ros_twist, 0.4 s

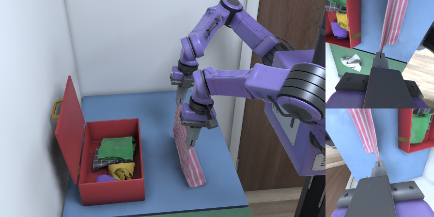R 434 -197 191, 19 -1 -98, 98 3 19, 2. L 426 33 190, 19 1 -98, -98 -2 -19, 2. Base. Camera 560 856 890, -5 -82 -57, -100 7 -2

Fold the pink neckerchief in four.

right_twist: {linear: {x: 0.068, y: 0.002, z: -0.068}, angular: {x: 0.01, y: -0.08, z: 0.00}}
right_gripper: {position: 0.002}
left_twist: {linear: {x: 0.069, y: 0.002, z: -0.066}, angular: {x: -0.01, y: -0.07, z: 0.00}}
left_gripper: {position: 0.002}
cmd_vel: {linear: {x: 0.000, y: 0.000}, angular: {z: 0.000}}
